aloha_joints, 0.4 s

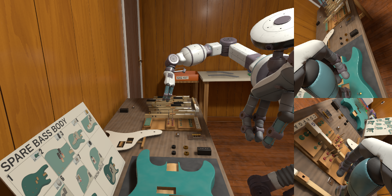R joints -8 114 41 108 138 -52 -83, 689 -312 116, 28 3 -96, -10 99 0, 19, tips 21 38 153, 34 78 155, 9 78 154. L joints -38 67 114 130 121 -89 -49, 382 498 264, 24 24 -94, -40 91 13, 20, tips 21 -38 153, 34 -78 154, 9 -78 155. Torso joints 268. Base. Camera 551 972 490, 19 -94 -28, -98 -19 -4
[-0.666, 1.175, 1.984, 2.269, 2.111, -1.559, -0.851, 0.16, 0.021, -0.038, 0.153, 0.034, -0.078, 0.154, 0.009, -0.078, 0.155, -0.141, 1.997, 0.713, 1.878, 2.405, -0.913, -1.449, 0.16, 0.021, 0.038, 0.153, 0.034, 0.078, 0.155, 0.009, 0.078, 0.154, 0.268, 0.000, 0.000, 0.000]

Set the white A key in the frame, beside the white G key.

[-0.666, 1.175, 1.984, 2.269, 2.111, -1.559, -0.851, 0.17, 0.021, -0.038, 0.153, 0.034, -0.077, 0.154, 0.009, -0.078, 0.155, -0.215, 1.990, 0.695, 1.896, 2.375, -0.828, -1.477, 0.16, 0.021, 0.038, 0.153, 0.034, 0.078, 0.155, 0.009, 0.078, 0.154, 0.268, 0.000, 0.000, 0.000]
